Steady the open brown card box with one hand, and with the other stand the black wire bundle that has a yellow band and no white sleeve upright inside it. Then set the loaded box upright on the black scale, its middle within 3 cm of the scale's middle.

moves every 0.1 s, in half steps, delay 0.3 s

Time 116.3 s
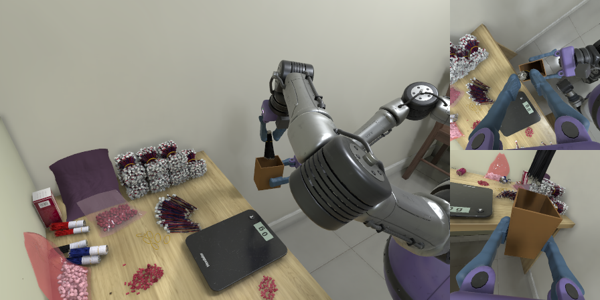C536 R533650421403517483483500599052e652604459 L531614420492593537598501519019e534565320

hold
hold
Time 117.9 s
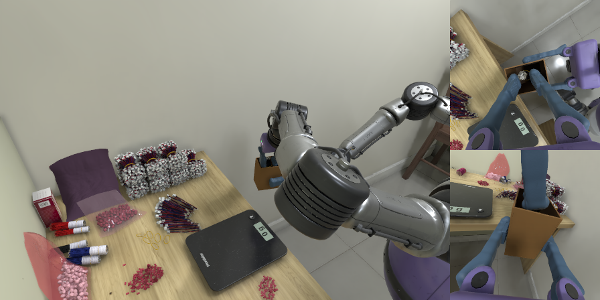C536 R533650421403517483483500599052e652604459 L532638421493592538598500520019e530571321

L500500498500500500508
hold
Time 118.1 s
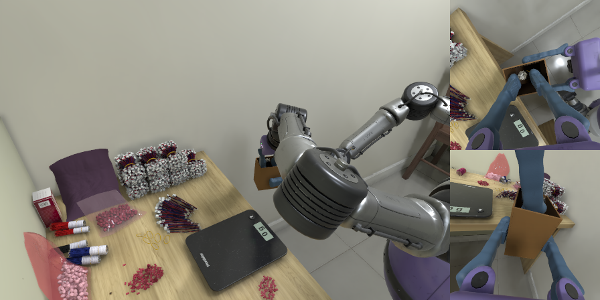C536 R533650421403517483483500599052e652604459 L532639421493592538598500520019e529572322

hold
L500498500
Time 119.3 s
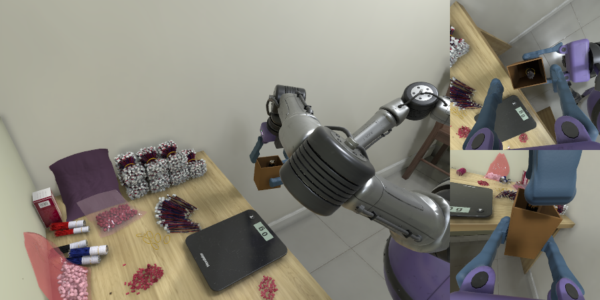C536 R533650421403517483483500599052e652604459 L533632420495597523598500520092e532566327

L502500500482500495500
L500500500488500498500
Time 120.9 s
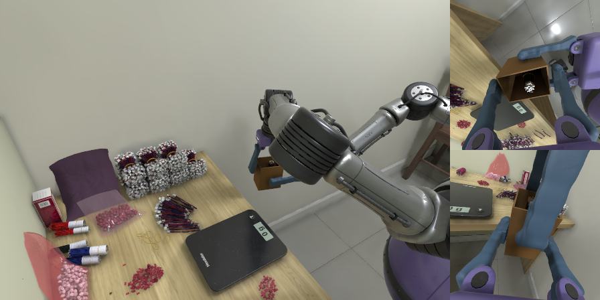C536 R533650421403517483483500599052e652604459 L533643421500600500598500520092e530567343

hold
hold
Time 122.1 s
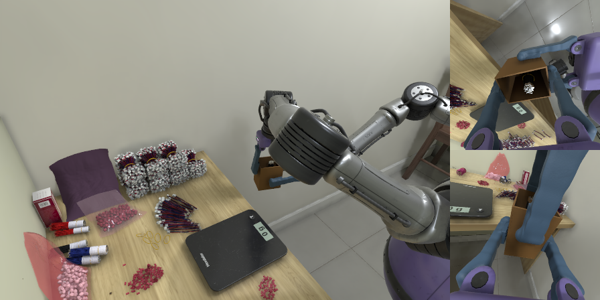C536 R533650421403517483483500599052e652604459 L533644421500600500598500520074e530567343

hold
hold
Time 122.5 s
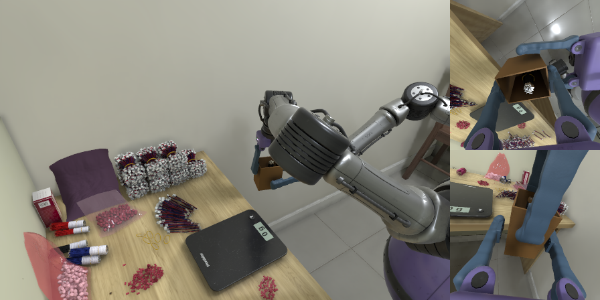C536 R533650421403517483483500599086e652604459 L533644420500600500598500520074e530567343

L474494495
L456492492
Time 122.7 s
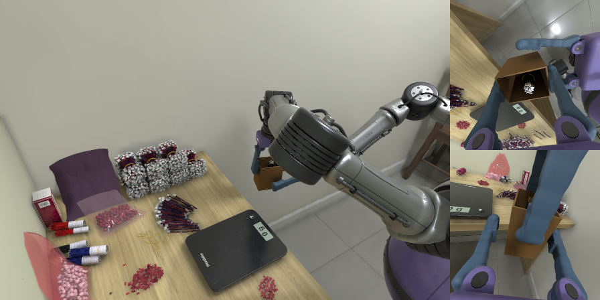C536 R533650421403517483483500599090e652604459 L533644420500600500598500520074e530567343

L442488490
L430484487
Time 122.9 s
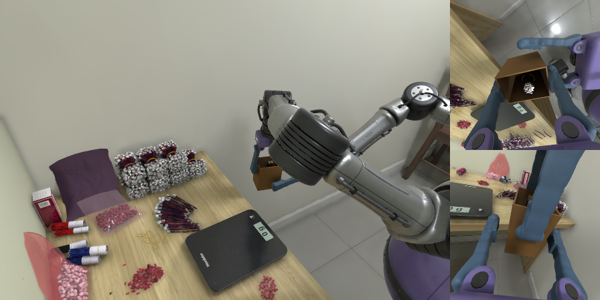C536 R533650421403517483483500599090e652604459 L532643420500600500598500520074e530567343

L423484481500496500500
L431486469500488500500
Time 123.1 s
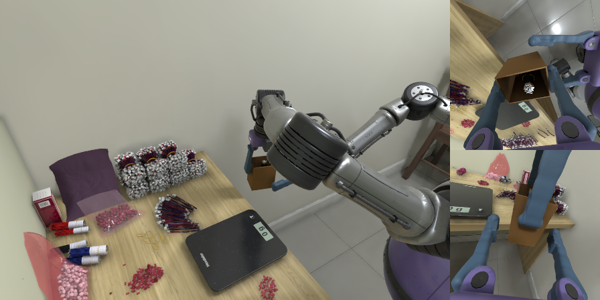C536 R533650421403517483483500599090e652604459 L526642419500600500598500520074e529568342

L450490454500476502500
L470494445500466502500
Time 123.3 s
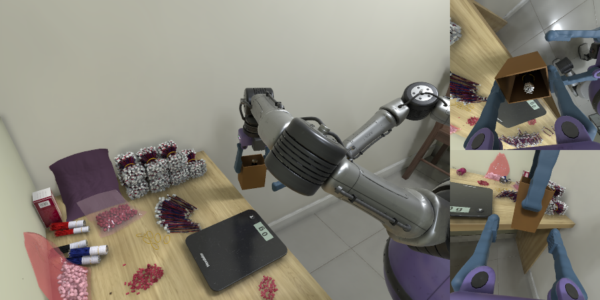C536 R533650421403517483483500599090e652604459 L518640418501600500598499521074e528570340

L486496443498462500500
L496498444498462500500
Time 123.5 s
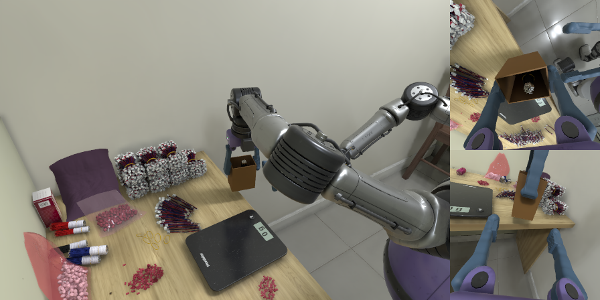C536 R533650421403518483483500599090e652604459 L511639414501600500596499527074e528572337

L500500444500462502500
L500500442500464500500
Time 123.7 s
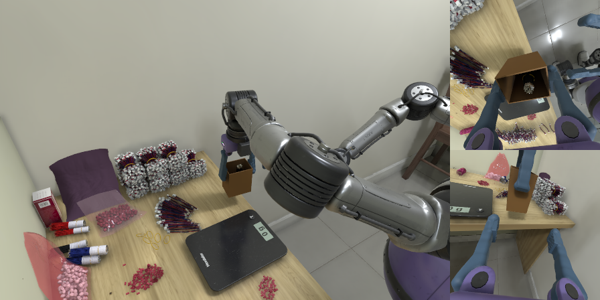C536 R533650421403517483483500599090e652604459 L508639407500600500592499540074e527573331

L498498442498464500500
L498498444498462500500
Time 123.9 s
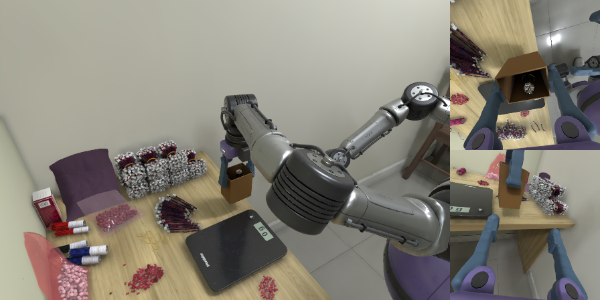C536 R533650421403517483483500599090e652604459 L508638401500600500585500553074e527574325

L500498444498462500500
L500500442498462500500
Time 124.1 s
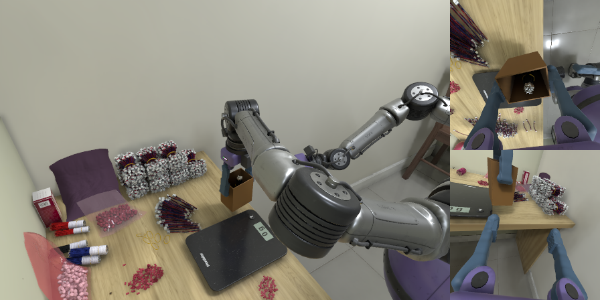C536 R533650421403517483483500599090e652604459 L508638395500600501577499564074e528577318

L498500442498462500500
L498500446500464500500e506552456
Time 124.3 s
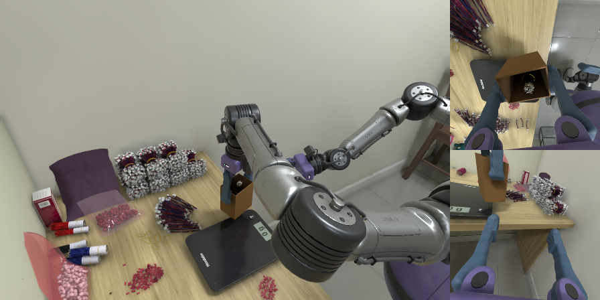C536 R533650421403517483483500599090e652604459 L508638388500600500566500575074e528581312

L500500448498466500500e520512457
L500498448498466500500e534472459
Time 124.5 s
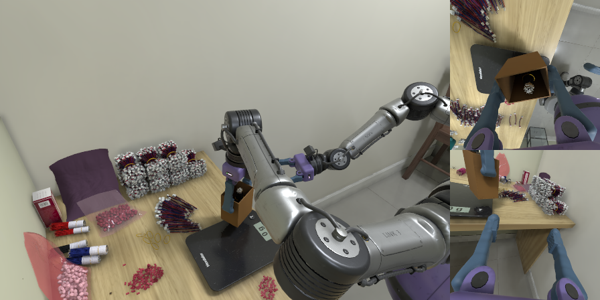C536 R533650421403517483483500599090e652604459 L508638382500600500555500584074e528586306

L500500446498466500500
L498508452498470500500
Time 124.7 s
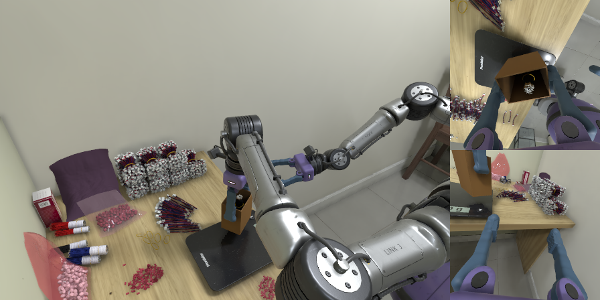C536 R533650421403518483483500599090e652604459 L508638376500600501543499590074e529593301

L499524468500480500500
L501534484500490500500
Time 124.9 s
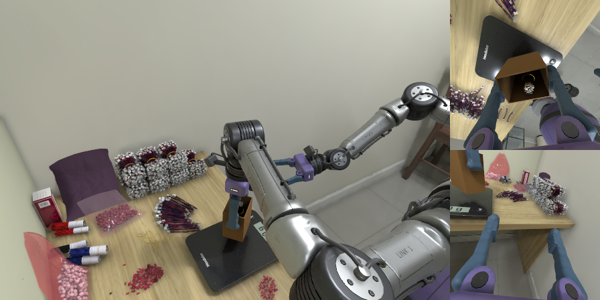C536 R533650421403517483483500599090e652604459 L508638371500600500531500595074e533590296

L500530494
L498520500
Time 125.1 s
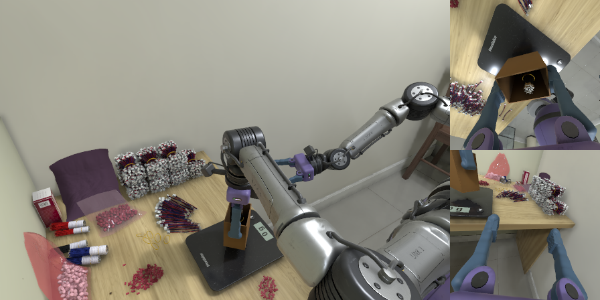C536 R533650421403517483483500599090e652604459 L507640366500600500521500598074e537586292

hold
L500502500500500500516
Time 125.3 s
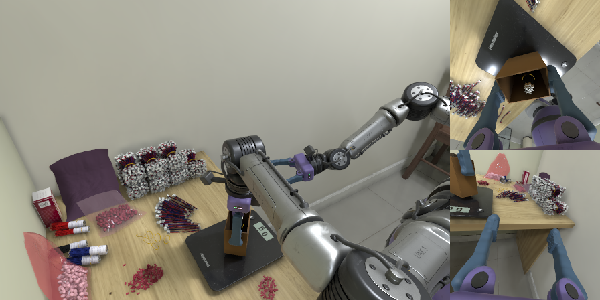C536 R533650421403517483483500599090e652604459 L508644364500600500518500598074e538585291

hold
hold
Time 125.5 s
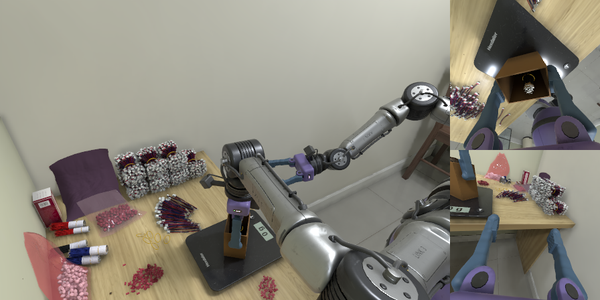C536 R533650421403517483483500599090e652604459 L507646365500600500518500598074e538585291

hold
hold
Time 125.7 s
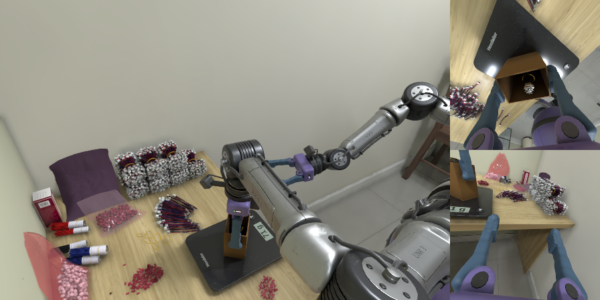C536 R533650421403517483483500599090e652604459 L507646364500600500518500598074e538585291

hold
L500492500
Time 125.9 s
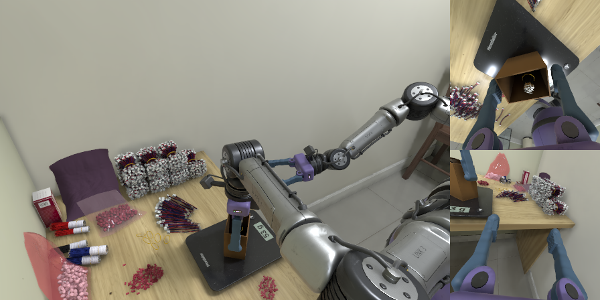C536 R533650421403517483483500599090e652604459 L507646364500600500518500598090e538585291

L500472500
L498452504
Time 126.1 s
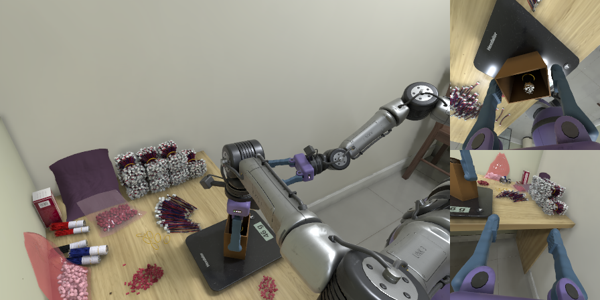C536 R533650421403517483483500599090e652604459 L507646364500600500518500598090e538585291

L494434512
L489426520
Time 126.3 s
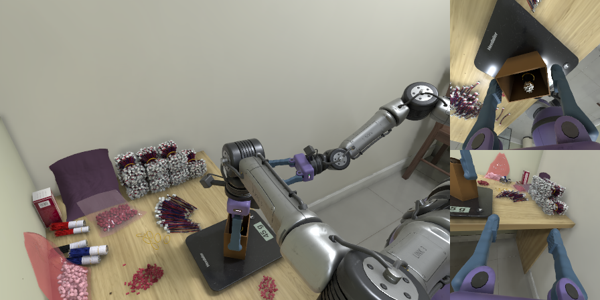C536 R533650421403517483483500599090e652604459 L507644365500600500518500598090e538585291

L483430529
L481440535
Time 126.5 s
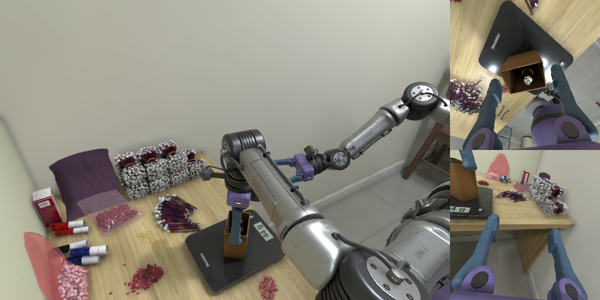C536 R533650421403517483483500599090e652604459 L507638365500600500518500598090e538585291

L483456529
L489470520
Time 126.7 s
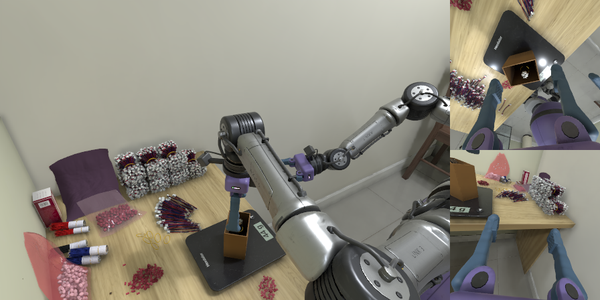C536 R533650421403517483483500599090e652604459 L506629368500600500518500598090e536585293

L496486510
hold
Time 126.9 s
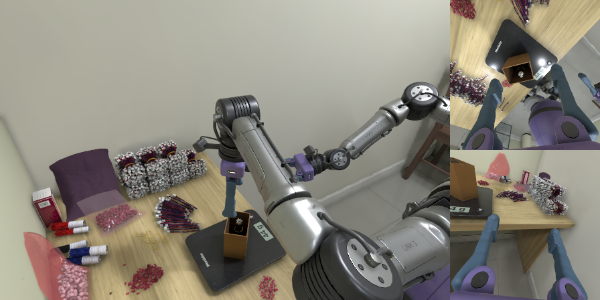C536 R533650421403518483483500599090e652604459 L503623371500600500518500598090e534585298

hold
hold
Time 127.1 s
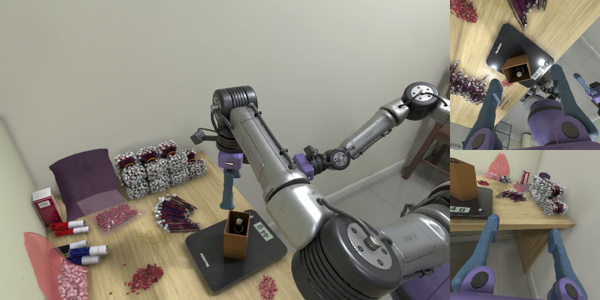C536 R533650421403517483483500599090e652604459 L503620373500600500518500598090e533581301

hold
hold
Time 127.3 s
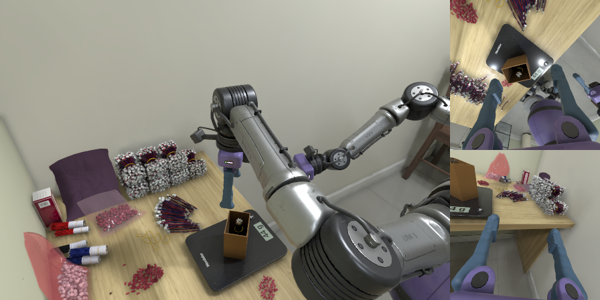C536 R533650421403517483483500599090e652604459 L503620373500600500518500598090e533581301

hold
hold
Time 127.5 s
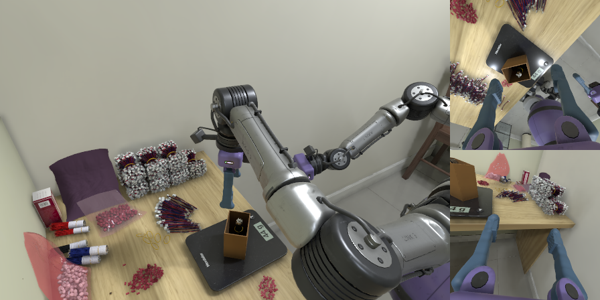C536 R533650421403517483483500599090e652604459 L503620373500600500518500598090e533581301

hold
hold
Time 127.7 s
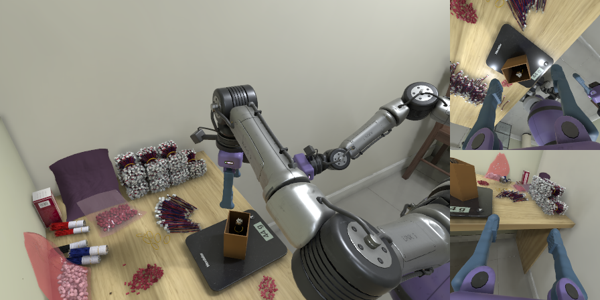C536 R533650421403517483483500599090e652604459 L503621373500600500518500598090e533581301

hold
hold
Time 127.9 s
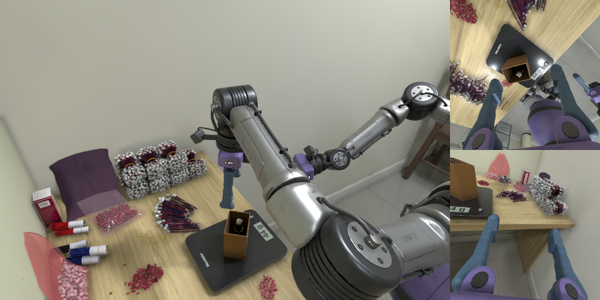C536 R533650421403517483483500599090e652604459 L503621373500600500518500598090e533581301

hold
hold
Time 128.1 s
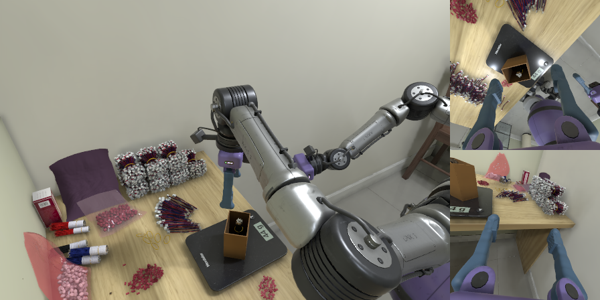C536 R533650421403517483483500599090e652604459 L503621373500600500518500598090e533581301

hold
hold
